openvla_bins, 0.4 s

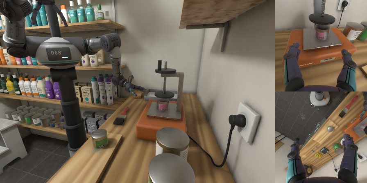R -312 -246 450, 2 95 32, 88 -17 45, 83, tips 0 -50 96, 8 49 97, -8 49 97. L 15 6 725, 80 47 -37, -53 28 -80, 83, tips 0 48 96, 8 -47 97, -8 -47 97. Camera 1300, -2 -95 -32

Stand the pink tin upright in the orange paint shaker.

done
